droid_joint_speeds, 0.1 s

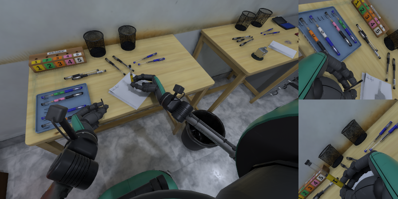R joints -11 32 -10 116 -3 -2 113, 496 -152 808, 53 84 -12, 85 -53 1, 5, tips 15 37 124, 23 56 125, 6 57 125, -10 43 56, -22 42 51. L joints 9 26 -52 138 -25 -77 144, 407 -9 838, 57 -72 -39, -58 -70 42, 5, tips 15 -36 124, 23 -56 125, 6 -56 125, -10 -43 56, -22 -42 51. Torso joints 193. Base. Head -24 46. Camera 151 -33 1227, 49 -28 -83, -40 -91 8

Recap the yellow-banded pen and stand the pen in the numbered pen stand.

[0.08, -0.01, -0.05, 0.08, 0.01, -0.15, -0.01, 1.00, 0.000, 0.000, 0.000, 0.000, 0.000, 0.000, 0.000, 0.000, 0.000, 0.000, 0.000, 0.000, 0.000, 0.000, 0.000, 0.00, 0.00, 0.00, 0.00, 0.00, 0.00, 0.00, 1.00, 0.000, 0.000, 0.000, 0.000, 0.000, 0.000, 0.000, 0.000, 0.000, 0.000, 0.000, 0.000, 0.000, 0.000, 0.000, 0.000, 0.000, 0.000, 0.00, 0.00, 0.00]
